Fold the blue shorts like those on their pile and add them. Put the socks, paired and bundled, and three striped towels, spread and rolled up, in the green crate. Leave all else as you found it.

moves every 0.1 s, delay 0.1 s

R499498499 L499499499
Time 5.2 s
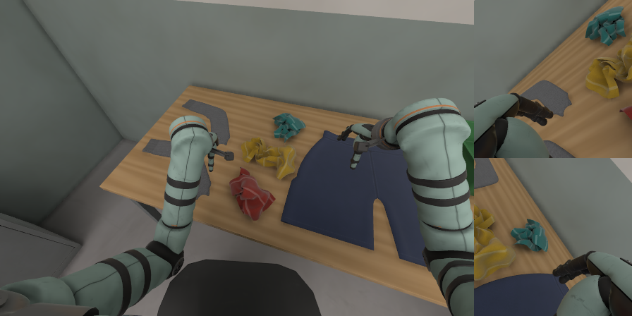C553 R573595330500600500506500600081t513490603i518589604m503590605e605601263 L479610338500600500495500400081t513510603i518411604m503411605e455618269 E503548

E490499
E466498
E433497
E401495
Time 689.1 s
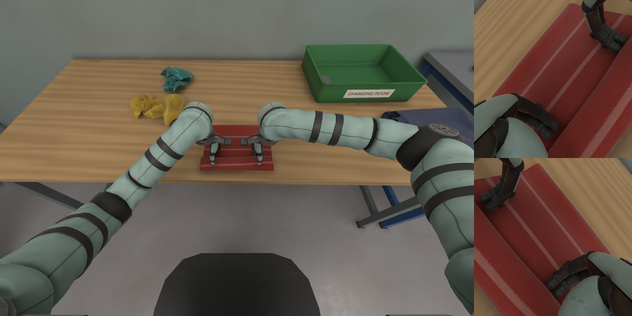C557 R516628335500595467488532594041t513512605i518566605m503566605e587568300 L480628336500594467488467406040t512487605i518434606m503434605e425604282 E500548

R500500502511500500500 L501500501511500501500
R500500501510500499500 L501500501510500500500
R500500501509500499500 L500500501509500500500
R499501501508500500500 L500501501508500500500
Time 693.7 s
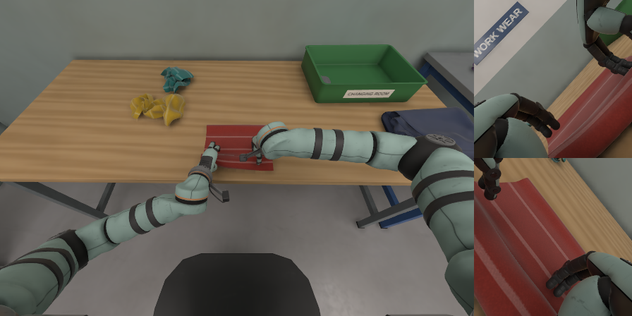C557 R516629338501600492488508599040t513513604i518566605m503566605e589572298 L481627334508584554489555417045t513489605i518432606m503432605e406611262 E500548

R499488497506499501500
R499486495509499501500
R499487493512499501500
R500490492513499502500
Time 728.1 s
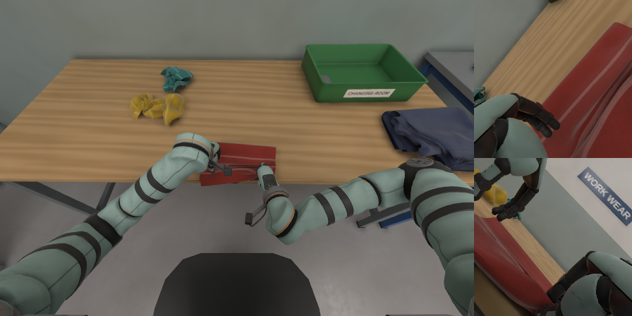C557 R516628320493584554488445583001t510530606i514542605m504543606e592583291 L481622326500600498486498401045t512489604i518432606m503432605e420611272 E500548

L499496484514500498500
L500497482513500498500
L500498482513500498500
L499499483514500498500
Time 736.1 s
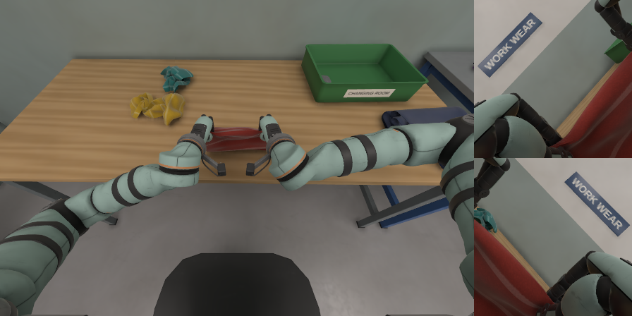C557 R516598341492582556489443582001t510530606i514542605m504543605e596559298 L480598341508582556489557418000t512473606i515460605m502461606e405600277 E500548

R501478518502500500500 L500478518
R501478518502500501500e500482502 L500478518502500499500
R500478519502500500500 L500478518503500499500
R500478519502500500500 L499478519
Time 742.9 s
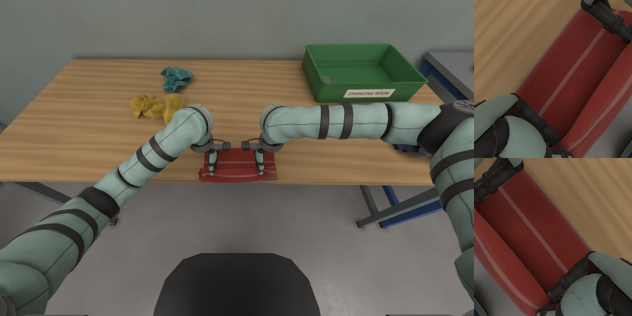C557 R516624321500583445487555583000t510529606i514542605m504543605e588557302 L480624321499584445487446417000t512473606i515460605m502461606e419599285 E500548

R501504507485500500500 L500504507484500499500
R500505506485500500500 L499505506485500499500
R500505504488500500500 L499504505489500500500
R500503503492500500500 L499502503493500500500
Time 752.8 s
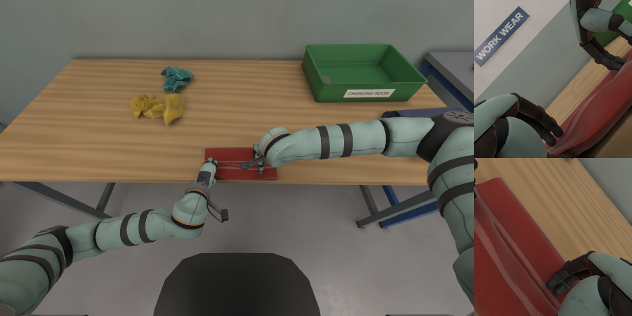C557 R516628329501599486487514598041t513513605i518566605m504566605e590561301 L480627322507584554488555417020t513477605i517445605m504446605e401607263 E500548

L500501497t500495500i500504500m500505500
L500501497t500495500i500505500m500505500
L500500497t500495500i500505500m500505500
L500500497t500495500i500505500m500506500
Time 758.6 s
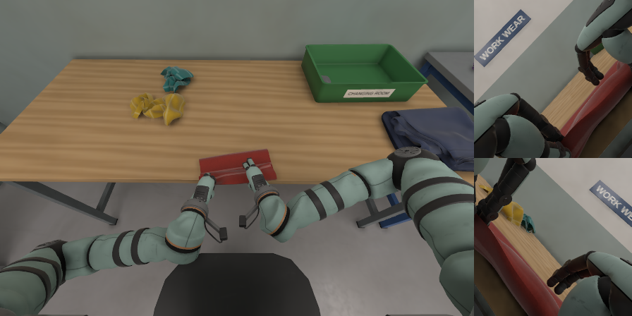C557 R508629320485584552478446581048t512509605i518569605m504570605e587580296 L480626311508584554489554417000t512469606i516455606m502457607e400610256 E500548

R502491502500501500500 L500499502
R505493503500503500500e502496501 L500498504
R507495503500504500500e502498500 L500498505
R509497503500504500500e504500498 L500499506
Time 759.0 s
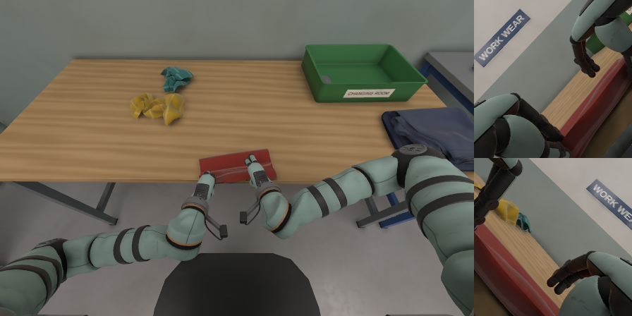C557 R509626321487584553480445581048t513509605i518569605m504570605e588578296 L480626312507584554489554417000t512469606i516455606m502457607e401610257 E500548

R509498503500504500500e505500498 L500499506
R509498503501504500500 L500499506
R509498503501503500500 L500499507
R509498504500503500500 L500499508
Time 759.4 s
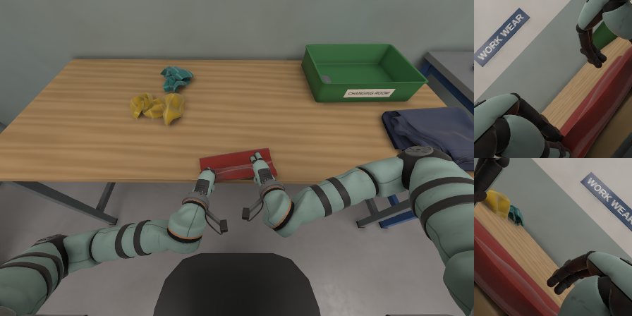C557 R513625323490584554485445582048t513509605i518569605m504570605e590578295 L480626315507584554488554417000t512469606i516455606m502457607e401609259 E500548

R508498504500503500500 L500500507
R505498501500502500500 L500500504
hold
R500499499
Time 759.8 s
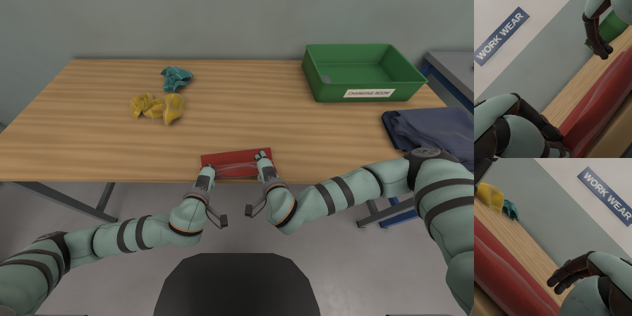C557 R516625324492584554488445583048t513509605i518569605m504570605e592578294 L480626318507584554488554417000t512469606i516456606m502457607e401608260 E500548

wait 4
L501499498
hold
hold
hold
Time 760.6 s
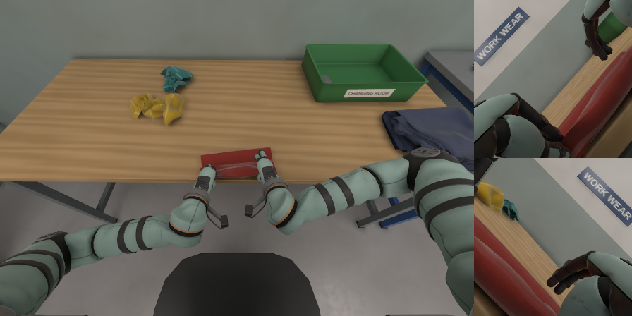C557 R516625324492584554488445583048t513509605i518569605m504570605e592578294 L480626318507584554488554417000t512469606i516456606m502457607e401609260 E500548

R500499498t500506500i500495500m500495500
R500500497
R500500497i500495500m500495500
R500500497t500505500i500495500m500495500
R500500497t500505500i500495500m500495500
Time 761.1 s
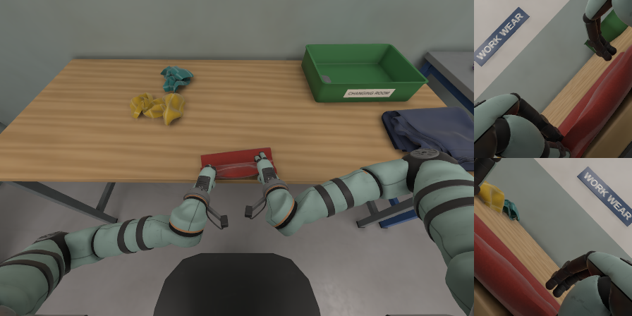C557 R516626324492584554488445583038t513514605i518565605m504565605e592578294 L480626318507584554488554417000t512469606i516456606m502457607e401609260 E500548

R500500497i500495500m500495500
R501500497t500505500i500495500m500495500
R501500497t500505500i500495500m500495500
R500500497t500505500i500495500m500495500
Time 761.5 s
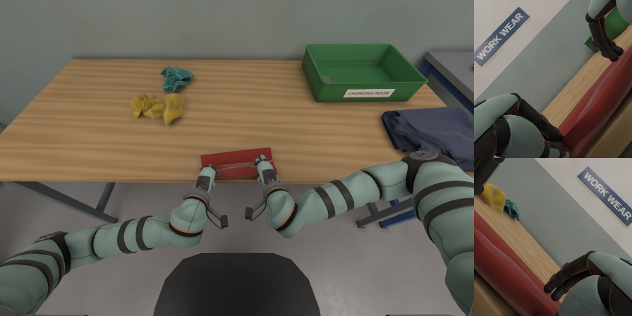C557 R516626323492584554488445583027t513519605i517558605m504559605e592579293 L480626318507584554488554417000t512469606i516456606m502457607e401609260 E500548

R500500497t500506500i500494500m500495500
R500500497t500505500i500494500m500495500
R500500497500501500500t500506500i500494500m500495500
R500500497t500506500i500494500m500495500
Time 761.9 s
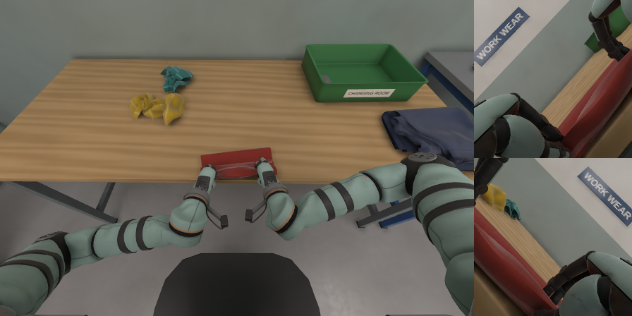C557 R516627322492584554488445583015t513525605i517552606m504553605e592580293 L480626318507584554488554417000t512469606i516456606m502457607e401609260 E500548

R500501497t500506500i500494500m500495500
R501501497t500506500i500494500m500495500e499498502
R501500497t500507499i500493499m500495500
Rt500507499i500492498m500495499
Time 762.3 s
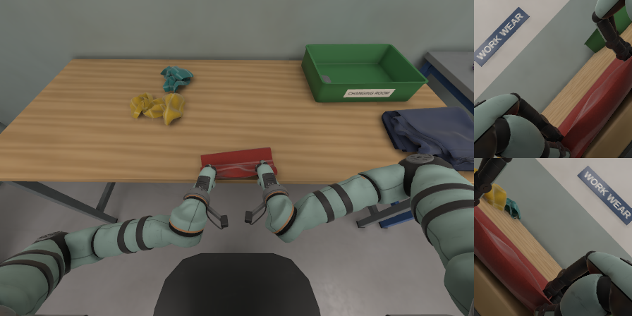C557 R516628321492584554489445583005t513530605i518547606m504547606e592581292 L480626318507584554488554417000t512469606i516456606m502457607e401609260 E500548

Rt500507499i500493498m500494499
Rt500504499i500496499m500494499
R500499499m500494500
Rm500493499
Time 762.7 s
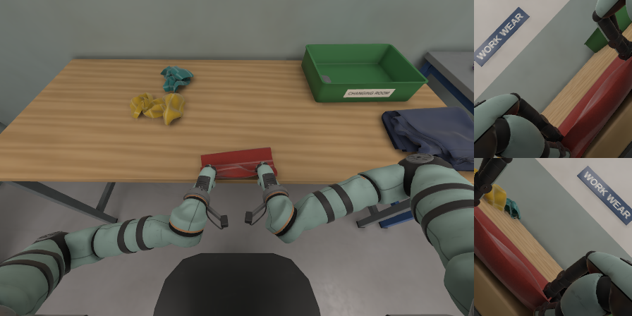C557 R516628321492584554489445583003t513529606i518546607m504544606e592581293 L480626318507584554488554417000t512469606i516456606m502457607e401609260 E500548

Rt501512497i499493498m500497498
Rt501519494i499489496m500496496
Rt502524492i498487495m500495496
hold
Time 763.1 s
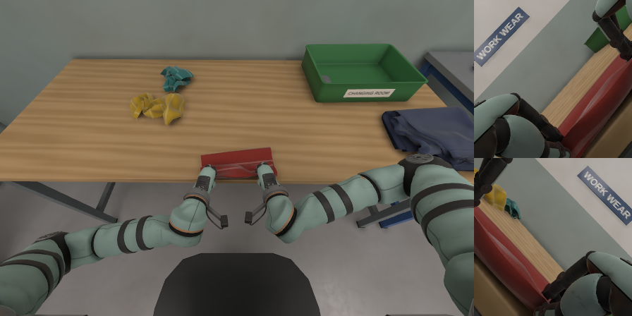C557 R516628321492584554489445583002t512530606i518544606m503543606e592581292 L480626318507584554488554417000t512469606i516456606m502457607e401609260 E500548

hold
hold
R500493501 L499493503501501500500
R500485503 L499486507e498493510
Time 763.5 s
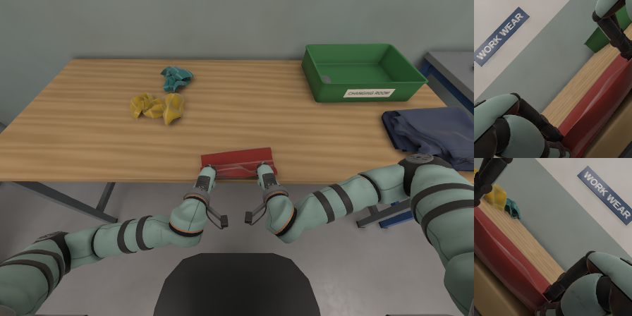C557 R516627321492584554489445583001t511531606i516545606m502544606e592581292 L480626318507584554488554417000t512469606i516456606m502457607e401608260 E500548

R501479506i500486495 L499481511e500492513
R501474508 L499477514e501493514
R500473510 L499476515e502493514
R500474512 L500475515e503492515
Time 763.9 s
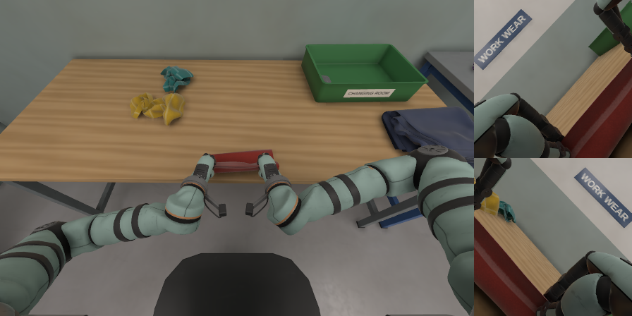C557 R516618324492584554489446583001t511531606i514544606m502543606e593576294 L480618324508584554488555417000t512469606i516455606m502457607e401606265 E500548

R500475513 L500475515501500500500e503491515
R500475515 L500475516e503491515
R500476516501500500500 L500476516e503491515
R501476517 L500476515501500499500e503491515
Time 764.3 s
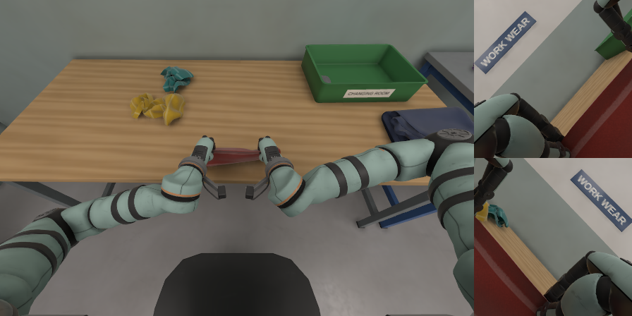C557 R516608331492584554489445583001t511531606i514544606m502543606e594568297 L480608331508584554488555417000t512469606i516455606m501457607e402602271 E500548

R500476517 L500476515e503490515
R500477517501500500500 L499476516501500500500e504489515
R500476517 L500476517e504488515
R500477516 L500478516e504488515
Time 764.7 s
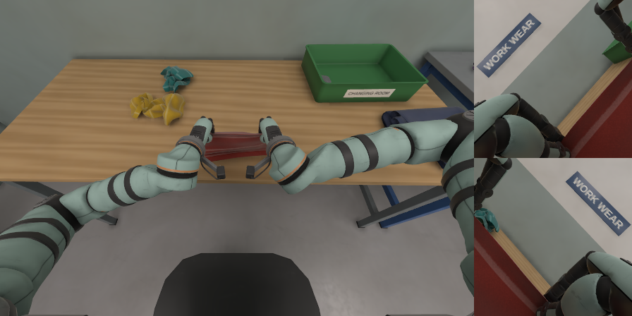C557 R516598339492583555489445582001t511531606i514544606m502543606e595558298 L480598338508583555488556418000t512469606i516455606m501457607e404598278 E500548

R500482513 L500482512e503490512
R500487509 L500487508e502493508
L499492504
R500497500
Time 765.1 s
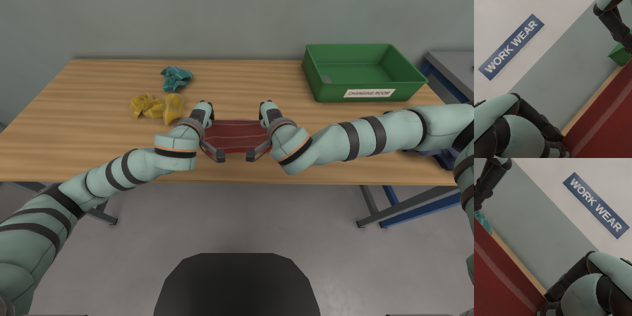C557 R516592344492583555489445582001t511531606i514544606m502543606e595552299 L480591344509583555488556418000t512469606i516455606m501457607e405594283 E500548

L500498499
hold
hold
hold
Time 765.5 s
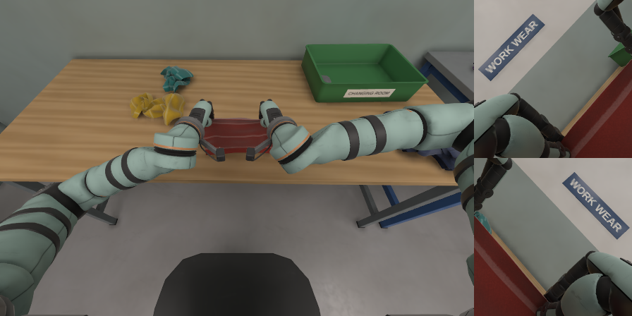C557 R516592344492583555489444582001t511531606i514544606m502543606e595551299 L480591344508583555488556418000t512469606i516455606m501457607e405593283 E500548

hold
hold
hold
hold
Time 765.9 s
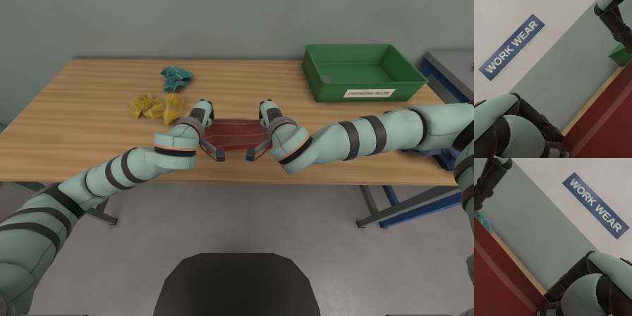C557 R516592344492583555489444582001t511531606i514544606m502543606e595551299 L480591344508583555488556418000t512469606i516455606m502457607e405593283 E500548

hold
hold
hold
hold
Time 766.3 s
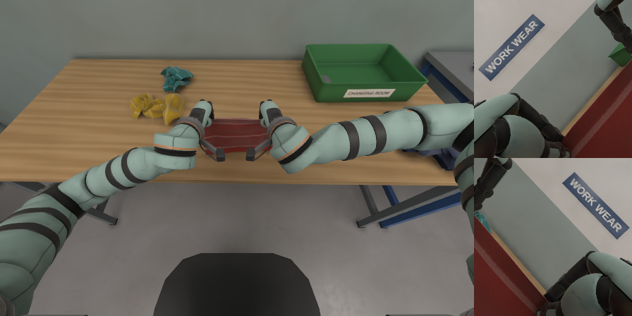C557 R516592344492583555489444582001t511531606i514544606m502543606e595551299 L480591344508583555488556418000t512469606i516455606m501457607e405593283 E500548

hold
hold
hold
hold
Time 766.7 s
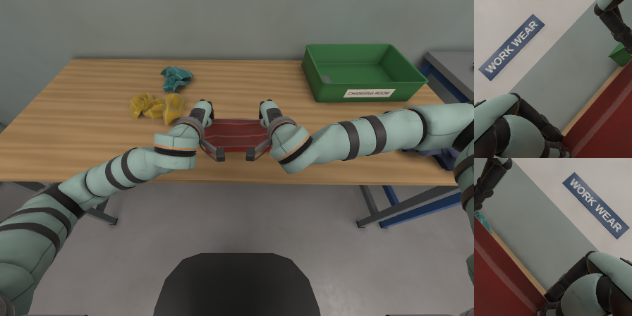C557 R516592344492583555489444582001t511531606i514544606m502543606e595551299 L480591344508583555488556418000t512469606i516455606m501457607e405593283 E500548

hold
R501502494499499500500 L500502494499499500500
R501505488498499499500 L500507489498499501500
R501509483496500499500 L500511485496499501500
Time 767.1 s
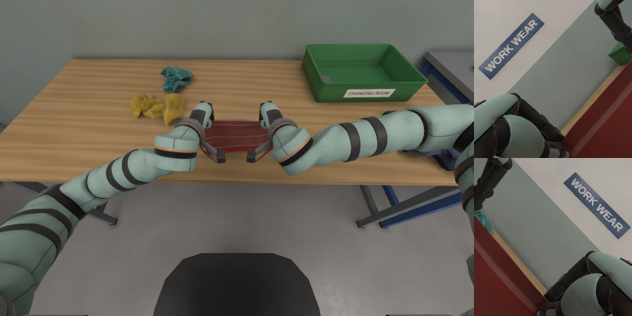C557 R516593343492584554488445583001t511531606i514544606m502543606e596552299 L480592342508583555488555417000t512469606i516455606m502457607e405594282 E500548

R500512481495500499500 L499513481495499501500
R500514480494500499500e499506500 L499514480493500501500
R500515480492500499500e498505500 L500515481492500501500
R500515481491500499500e498506500 L500516482492500501500
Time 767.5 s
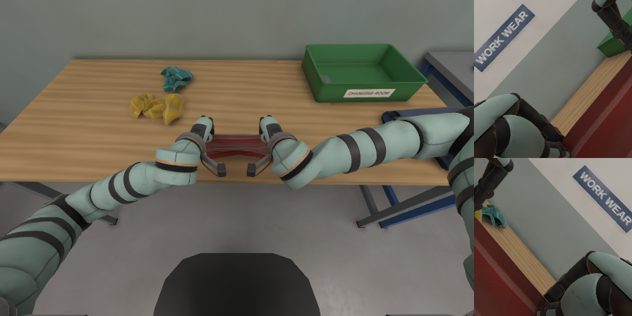C557 R516599335493588547487453587000t511531606i514544606m502543606e595555299 L480599335507588547488547413000t512469606i516456606m502457607e406599279 E500548

R501515481491500499500e498506500 L500516482491500502500e502508493
R501516482491500499500 L500515482490500502500e503508493
R500516482491500498500 L500516482490500501500e504509491
R500516481490500498500 L499516481490500501500e504510491
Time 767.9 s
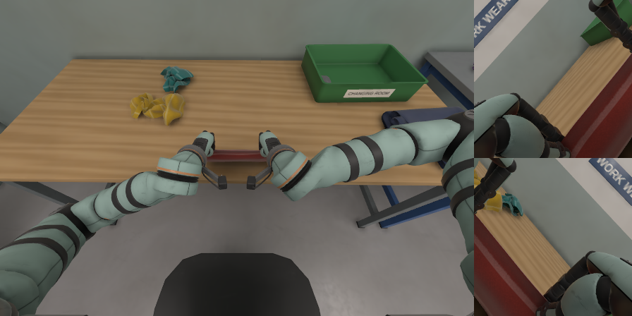C557 R517607327495594535486465593000t511531606i514544606m502543606e595558299 L480607327505594535487535407000t512469606i516456606m502457607e408603275 E500548

R500516482489500498500 L499516482490500502500e506510491
R500516483488500498500 L500516483489500502500e507509491
R501517483488500498500t503522492 L500517483487500502500e507508491
R500517485486500499500 L500517486486500502500
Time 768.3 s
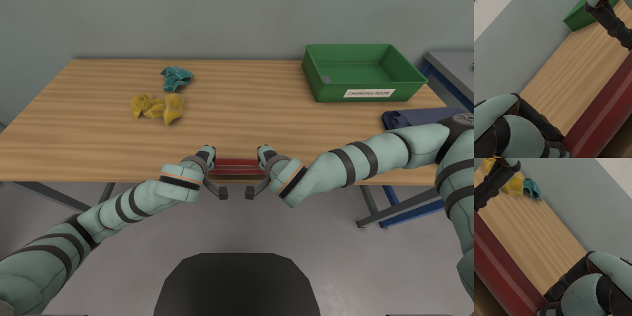C557 R516615319498598519485481597000t511530606i514544606m502543606e594561299 L480615319503598519486519403000t512469606i516456606m502457607e410608270 E500548

R500515489484500499500 L499516490485499502500
R500511495484500498500 L499512495484499502500
R501507500484500498500 L500507499483500501500
R501503503484501499500 L500503503484500501500
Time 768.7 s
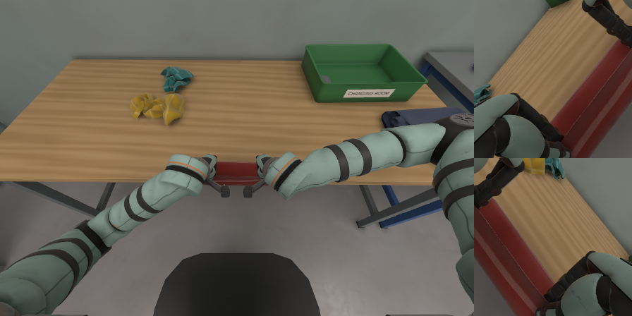C557 R516622314500600496485504599000t511530606i514544606m502543606e593561299 L480622315500600496487496401000t512469606i516456606m502457607e415611268 E500548

R500501505484501500500 L499501505484500501500
R500500507483500500500 L499501507484500500500e508492517
R500500508483500500500 L499501507484499500500e500484523
R500500508484500500500 L499500508484499500500e494478527
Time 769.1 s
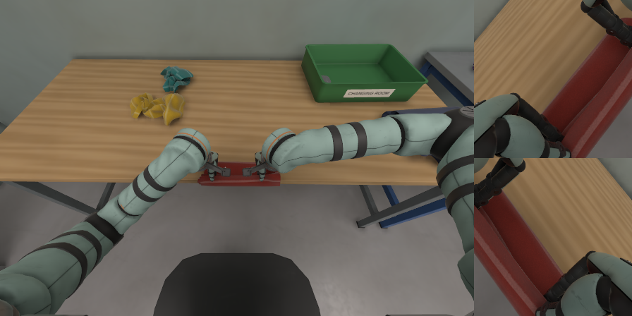C557 R516623316501596471486529595000t511530606i514544606m502543606e592558300 L480623316500596471487472405000t512469606i516456606m502457607e420610272 E500548

R500501508484500500500 L499501508484500500500e493475527
R500501509484501500500 L499501509484500500500e495476524
R501501509484501500500 L499501509484499500500
R501502508484500500500 L499502508484499500500
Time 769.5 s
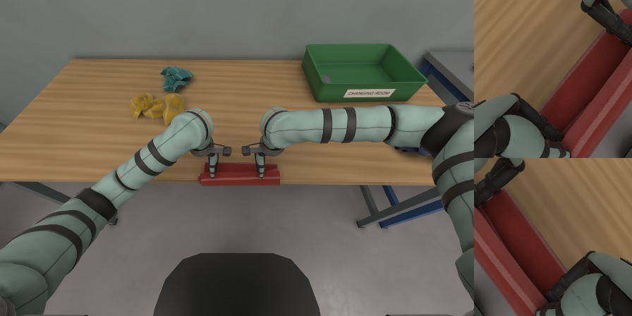C557 R517624319501585448487552585000t511530606i514544606m502543606e590557301 L480624319499586449487449415000t512469606i516456606m502458607e418600283 E500548

R500503508484500501500 L499503508484499499500
R500504508484500501500 L499503508484500499500
R501505507485500500500 L499504507484500499500
R501504505488500500500 L499504505488500499500
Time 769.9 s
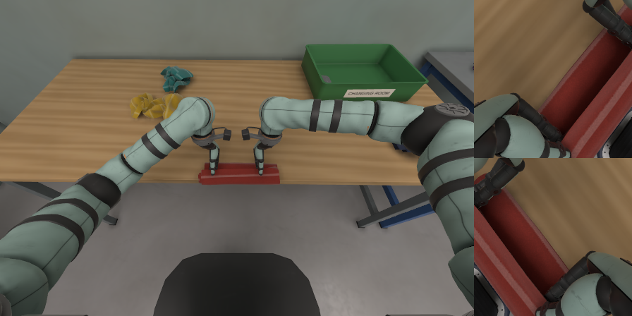C557 R516625321500572431487569571000t511530606i514544606m502543605e585559303 L480626322500572431487432428000t512469606i516456606m502458607e420595289 E500548

R500503503492500501500 L499502503492500500500
R500501501496500501500 L499500500496500500500
R501499500499500500500
hold
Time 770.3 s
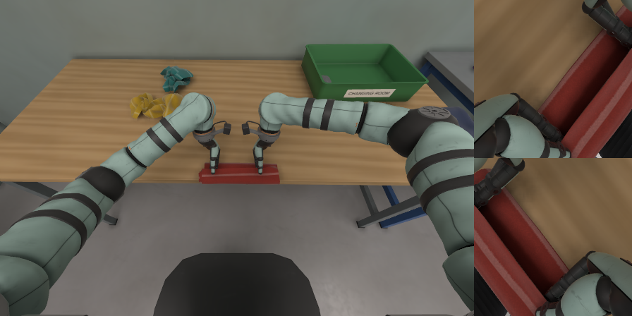C557 R516627323500562421486578561000t511530606i514544606m502543605e581561304 L480627323500562421486422439000t512469606i516456606m502458607e423592292 E500548

hold
R501497499508500500500 L499498499508500500500t502478492m502508496e499508493
R502496498516500500500t502513495i503495498m501501499 L499497498516500501500t501487496i501505498m501501498
R501496498518500499500t502496498i503508500m501514500 L499497498518500501500t501505498i502487501m501487499
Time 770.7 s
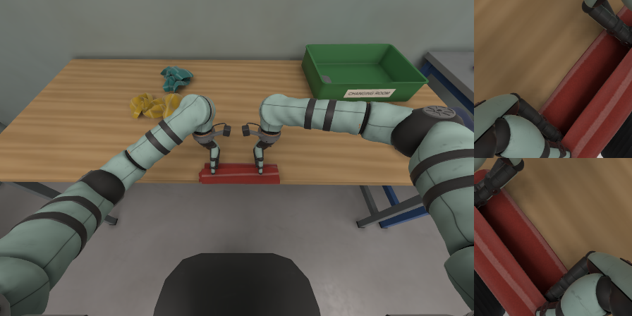C557 R517627323500565424486575565000t511530606i514544606m502543605e582561303 L480627323500566425486425435000t512469606i516456606m502458607e422594290 E500548

R501497499518499499500t501484499i503520500m501519500 L499498499517500501500t500517499i501480500m501480499e498515487
R500497501517499500500t500481499i502522499 L499497501516500501500t500520498i501479499m501482499
R499497501515500500500m500513500 L500497502515500500500t500517499i500487498m501486499
R499497501514500500500t500493500i500507499 L501497501515500500500t500508499i500495499
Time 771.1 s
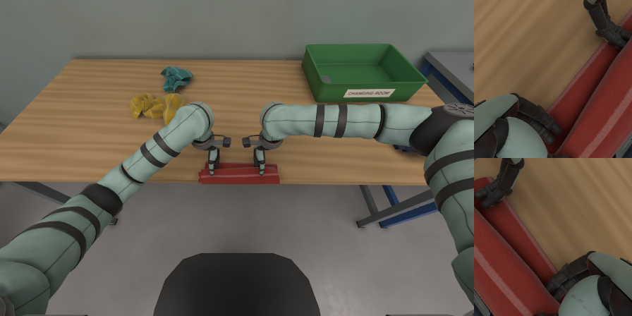C557 R517627324501585447486553584032t513517605i518562606m503560605e587558302 L480627324499584446487447416032t513483605i518437606m503439606e420599285 E500548

R499498501514500500500t500498500 L501498500514500501500t500502500
R499498501513500500500 L500498501513501501500
R499498501512500500500 L500499501512501500500
R500499501511500499500 L501499501510500500500
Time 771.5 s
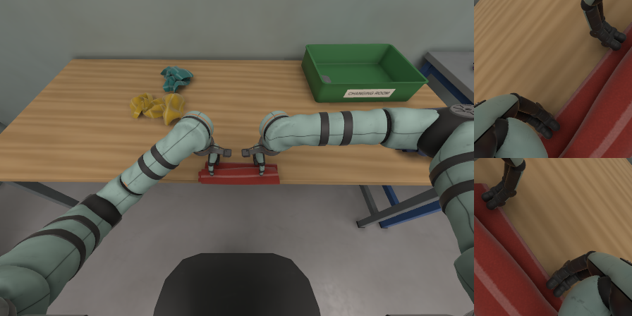C557 R516627325501594465487535593041t513513605i518566605m503566605e590558301 L480627326499594465487465407041t513487604i518434605m503434605e419603281 E500548

R500500501510500499500 L501499501510500500500e501507492
R499500502509499500500 L500500501509500500500
R499500502508499500500 L500500501508500501500
R500500501507500500500 L500500501508501501500
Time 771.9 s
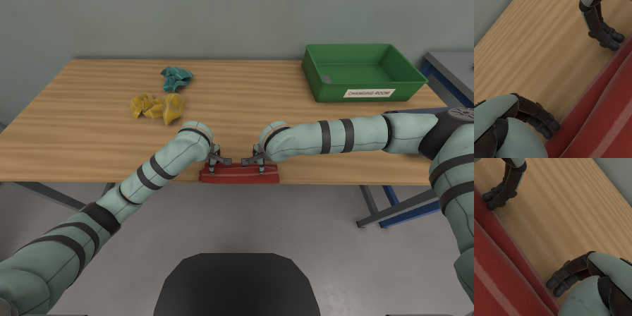C557 R516627327502598479486521597041t513513605i517566605m503566605e590559301 L480627327498598479487479403041t513487605i518434605m503434605e419607277 E500548

R500501501507500500500 L500501501507501500500
hold
hold
hold
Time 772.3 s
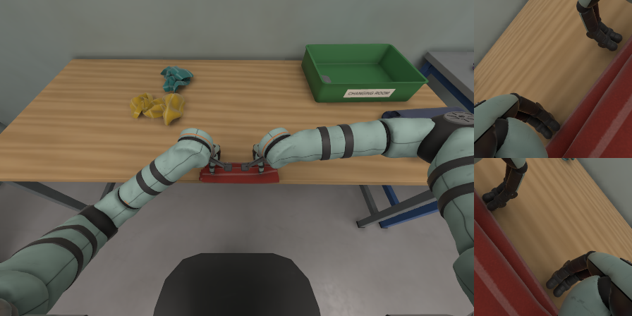C557 R516628328502599486486514598041t513513605i517566605m503566605e591561300 L480628328498599486486486402041t513487605i518434605m503434605e417607275 E500548

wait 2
R499494499501500500500t500497500i500502500m500502500
R498490500503500500500t500495500i500504500m500504500
R498486501505501500500t500496500
R498483500506501501500
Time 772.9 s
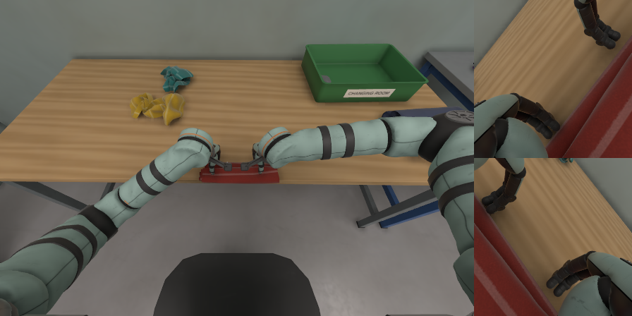C557 R516626328502599488486512598044t512511605i518567605m503568605e590560300 L480628328498599486486486402041t513488605i518434605m503434605e417607275 E500548

R498486496510500501500 Lt499499500
R499491491514500502500
R500495485515500502500
R501497481515500502500 Lt500498500
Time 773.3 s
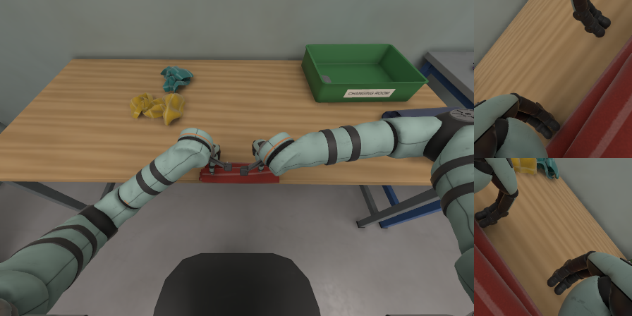C557 R515621327500600503487497599048t512509605i518570605m503570605e592560300 L480628328498599486486486402041t512488605i518434605m503434605e418607275 E500548

R500498479514500502500
R500498480514500502500
R500500482515500502500e498520494
R500502485516500502500e497522494
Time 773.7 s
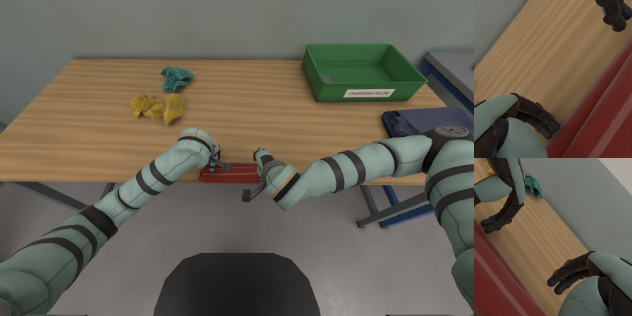C557 R515620320496597525487475596048t512509605i518570605m503570605e592568297 L480628328498599486486486402040t512487605i518434605m503434605e417607276 E500548

R500508489514500501500e497523492
R500514491512500501500e496522492
R500516494510500501500
R500517496509500501500 Lt501500499
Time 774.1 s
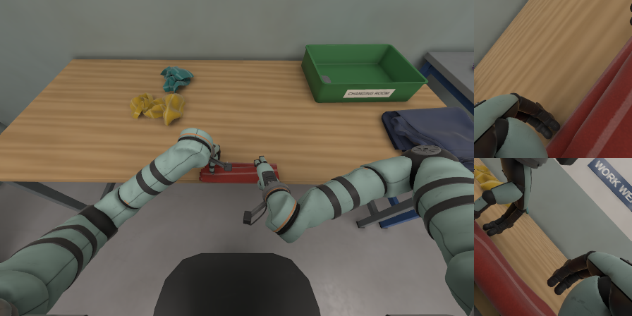C557 R515623316494589545488455588049t512509605i518570605m503570605e591578294 L480628328498599486486486402040t512486605i518434605m503434605e417607275 E500548

R500514497506500501500
R500509498504500501500
Lt500501500
R500500499
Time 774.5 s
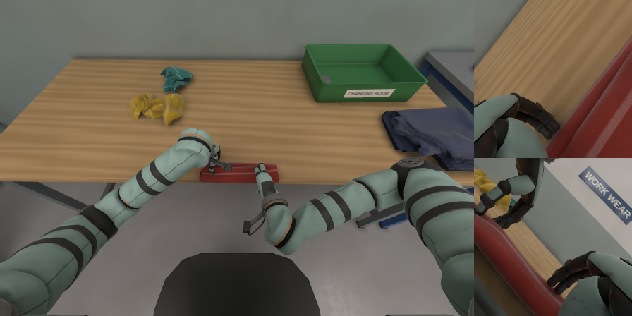C557 R515629315493584554489446583049t512509605i518570605m503570605e590584292 L480628328498599486486486402039t513486604i518434605m503434605e417607275 E500548

hold
hold
hold
R500498502
R500498506 Lt500500501
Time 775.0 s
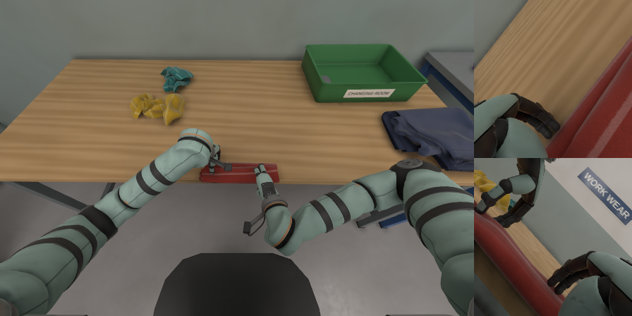C557 R515630315493584554489445583049t512509605i518570605m503570605e590584291 L480628328498599486486486402040t513487604i518434605m503434605e417607275 E500548

R501499507
R501498507500499500500e499490507
R500498507e498490507
R500497506
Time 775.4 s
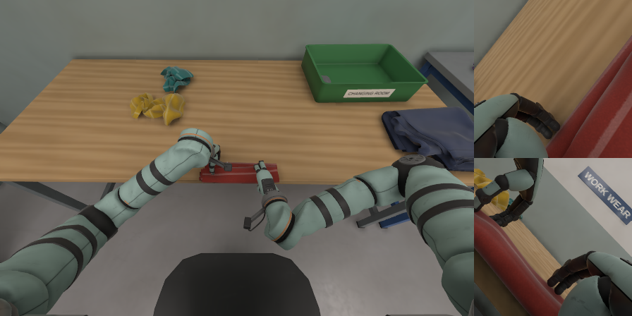C557 R516630318492584554488445583049t512509605i518570605m503570605e590581293 L480628328498599486486486402041t513487605i518434605m503434605e417607276 E500548

R500494504
R500492502
R500491501 Lt500500499
R500492502
